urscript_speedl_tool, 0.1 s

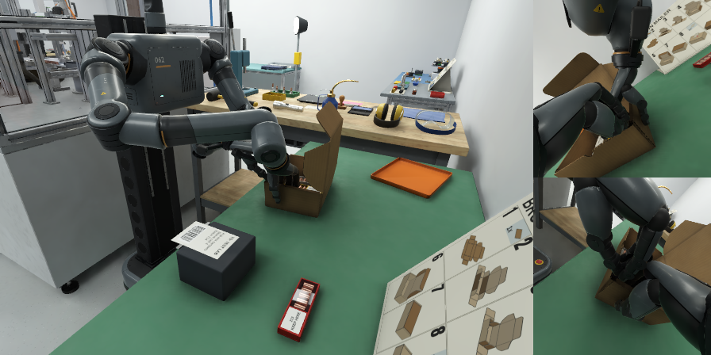R 49 415 714, 2 100 0, 48 -1 88, 4, tips 16 38 122, 24 57 123, 6 60 124, -14 63 121. L 14 365 743, 48 86 -17, -82 50 28, 0, tips 17 -45 122, 24 -55 125, 6 -51 125, -13 -48 121. Base. Camera 1275, 1 44 90, 100 -3 0

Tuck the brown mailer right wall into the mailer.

speedl(in_tool([-0.001, -0.001, -0.011, 0.00, 0.00, 0.00]), a=5) # right
rq_move(255) # right
set_thumb([0.000, 0.000, 0.000]) # right
set_index([0.000, 0.000, 0.000]) # right
set_middle([0.000, 0.000, 0.000]) # right
set_ring([0.000, 0.000, 0.000]) # right
speedl(in_tool([-0.033, 0.020, -0.084, -0.07, 0.10, 0.19]), a=5) # left
rq_move(255) # left
set_thumb([0.002, 0.017, 0.005]) # left
set_index([0.000, -0.010, 0.002]) # left
set_middle([0.000, -0.012, 0.001]) # left
set_ring([0.002, -0.010, 0.000]) # left
set_base([0.000, 0.000, 0.00])
